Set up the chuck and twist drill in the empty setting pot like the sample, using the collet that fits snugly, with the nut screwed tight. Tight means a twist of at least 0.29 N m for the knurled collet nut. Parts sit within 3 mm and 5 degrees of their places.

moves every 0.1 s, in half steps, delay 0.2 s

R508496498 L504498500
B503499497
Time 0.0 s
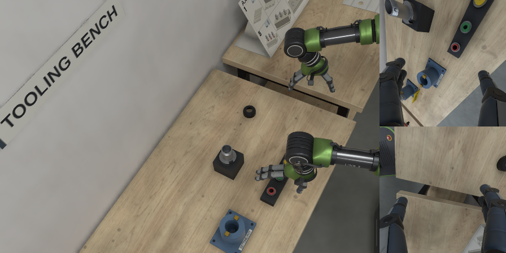C556 R566799483500600500403500523126t500425646i512574647m488574647e629713473 L527798389454588511585548480126t500575645i512426647m488426647e622735366

B509496489
B519492479
B528488469
B536485461
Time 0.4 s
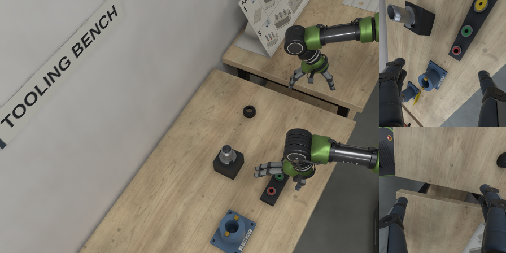C556 R566799486500600500403500525126t500425646i512574647m488574647e629713475 L525797393454588512585548478126t500575645i512426647m488426647e621735368

B541482454
B545480450
B545479448
R510494498 B544480450
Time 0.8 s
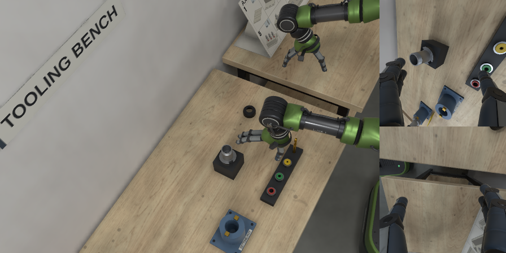C556 R564799515501600500407501536126t500425646i512574647m488574647e625712493 L511798427456588517582548468126t500575645i512426647m488426647e605734388

B540482454
B535485460
B528488468
B520492478
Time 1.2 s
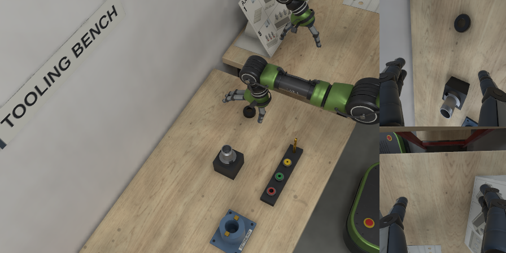C556 R566800548500600500413501549126t500425646i512574647m488574647e624713518 L502798468458588523577548457126t500575645i512426647m488426647e590735416

B510496489
hold
hold
hold
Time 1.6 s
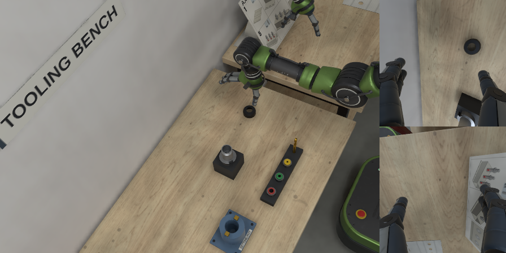C556 R568800561500600499416501554126t500425646i512574647m488574647e625714530 L500798485460588525574547453126t500575645i512426647m488426647e584736431

hold
hold
hold
hold
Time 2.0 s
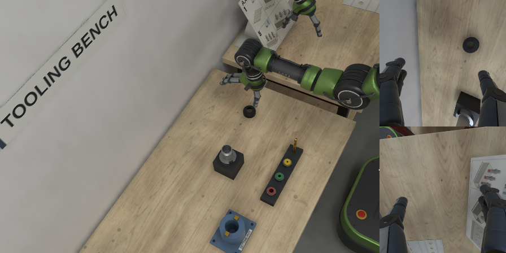C556 R569799559500600500416500554126t500425646i512574647m488574647e625713529 L501798483460588526574548453126t500575645i512426647m488426647e583735431

hold
L504496496
hold
L502498498
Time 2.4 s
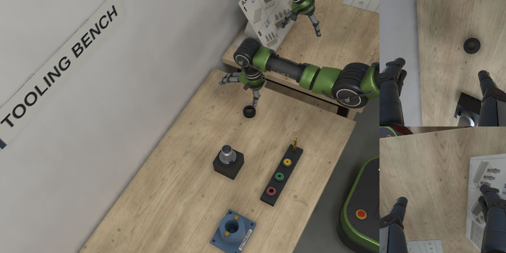C556 R568799560500600500416500554126t500425646i512574647m488574647e625713530 L500798484460588526574548453126t500575645i512426647m488426647e583735431

hold
hold
R506498498 L502500500
R506506496e496502502 L504508498e496506504
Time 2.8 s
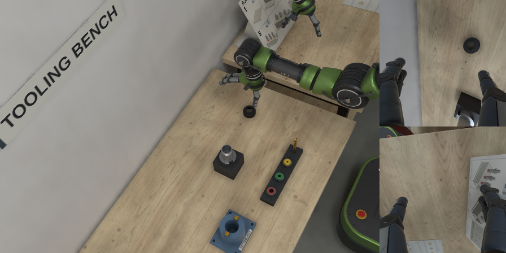C556 R568799560500600500416500554126t500425646i512574647m488574647e625713530 L500798484460588526574548453126t500575645i512426647m488426647e583735431

R508522496e496520502 L504524498e496522504
R508540496e494532504 L504544498e494538504
R506558496e484518510 L502560498e494546504
R504564498e482518510 L502566500e494550504
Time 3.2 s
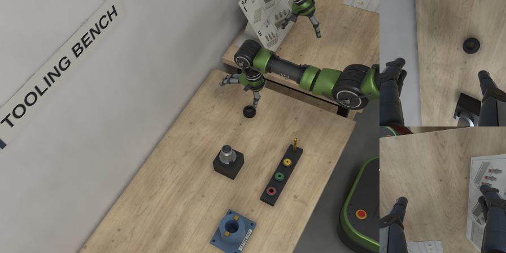C556 R568803559500600500416500554126t500425646i512574647m488574647e625716530 L501801484460588526574548453126t500575645i512426647m488426647e583738431

R504562498e486528508 L502564500e494554504
R506562496e494546504 L502562498e494554504
R508558496e498556502 L504560498e494556504
R508556496e500562500 L504558498e494554502
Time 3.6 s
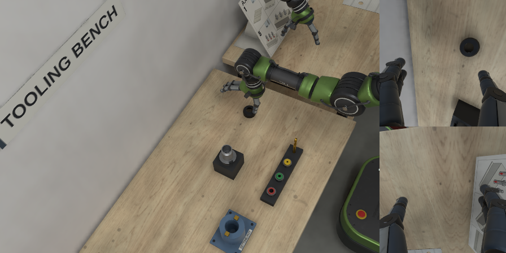C556 R568813560500600500416500554126t500425646i512574647m488574647e622720531 L500812484460588526574548453126t500575645i512426647m488426647e583747431

R508552496e504568498 L504556498e494554504
R506544496e514586494 L502546498e496552502
R508530496e516576492 L502530498e496540502
Re510548494
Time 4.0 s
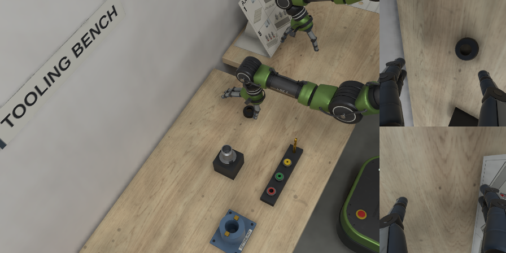C556 R568823560500600500416500554126t500425646i512574647m488574647e623731531 L501821484460588526574548453126t500575645i512426647m488426647e583757431

hold
hold
hold
L502500500
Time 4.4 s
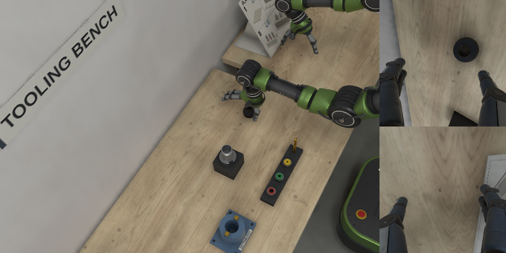C556 R568825560500600500416500554126t500425646i512574647m488574647e625738530 L500823483460588526574548453126t500575645i512426647m488426647e583761431

hold
L502498500502498500500t500495500i500505500m500505500
L502494498504488494500t500488500i500512500m500512500
L500488494510472488500t500488500i500512500m500512500
L498480488518448478500t500489500i500511500m500511500
